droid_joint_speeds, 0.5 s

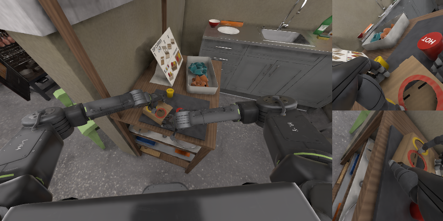R joints 71 36 -105 117 36 -66 51, 425 -71 18, -2 -27 -96, 75 63 -19, 26, tips 47 87 63, 22 121 81, 4 131 84, -15 121 82, -34 105 70. L joints 67 31 -89 94 41 -41 40, 561 4 72, 13 -11 -99, -75 64 -17, 62, tips 13 -3 105, 18 -76 105, 3 -80 105, -10 -76 102, -23 -75 91. Torso joints 812. Base. Head -4 53. Camera 125 -6 594, 60 -4 -80, -7 -100 0

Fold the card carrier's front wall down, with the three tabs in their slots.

[0.00, 0.00, 0.00, 0.00, -0.01, 0.00, 0.00, 0.86, 0.000, 0.000, 0.000, 0.000, 0.000, 0.000, -0.002, 0.002, -0.001, 0.000, 0.000, 0.000, 0.000, 0.000, 0.000, 0.17, -0.25, -0.12, -0.35, 0.60, -0.37, -0.35, 0.34, -0.001, -0.020, 0.000, 0.000, 0.007, -0.001, 0.000, -0.005, 0.000, 0.000, 0.006, 0.000, 0.001, 0.006, 0.002, 0.002, 0.000, 0.000, 0.000, 0.00, 0.00]
